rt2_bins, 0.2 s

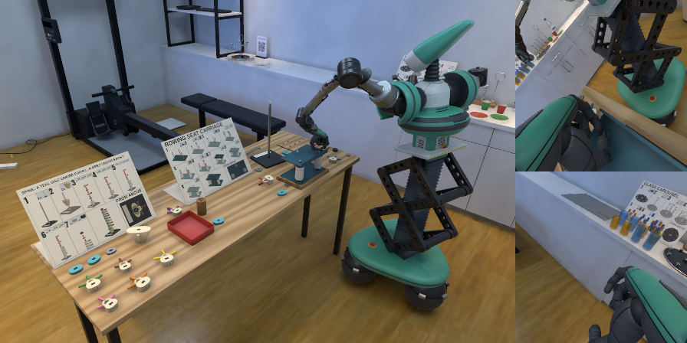R 547 -363 169, 27 22 -94, 64 -77 1, 34, tips 16 13 110, 15 80 110, 6 44 74, -10 40 66, -21 39 60. L 288 430 125, 1 0 -100, 14 99 0, 1, tips 18 -36 106, 18 -59 107, 6 -44 69, -10 -40 62, -21 -39 56. Base. Camera -1009 1512 940, 76 -43 -49, -49 -87 1

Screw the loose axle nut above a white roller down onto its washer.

0 128 128 128 128 128 128 165 128 128 128 128 128 128 128 128 128 128 128 128 128 128 128 128 128 128 128 128 127 248 128 132 130 128 124 129 128 128 128 128 128 128 128 128 128 128 128 128
